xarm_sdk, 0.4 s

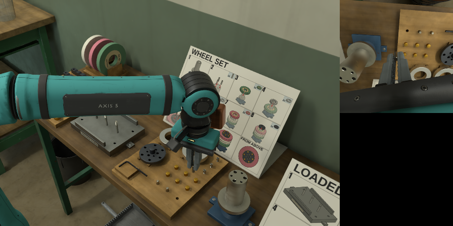R 356 -401 993, 0 0 -100, 0 100 0, 7. Base. Camera -211 -608 1644, 70 34 -62, 44 -90 0
arm.set_servo_cartesian([355.9, -400.8, 992.6, -179.9, 0.1, -180.0])
arm.set_gripper_position(52)
base.move(0.0, 0.0, 0.0)

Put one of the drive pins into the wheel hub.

arm.set_servo_cartesian([386.1, -497.5, 1029.4, -180.0, -0.1, -180.0])
arm.set_gripper_position(0)
base.move(0.1, 0.2, 0.0)
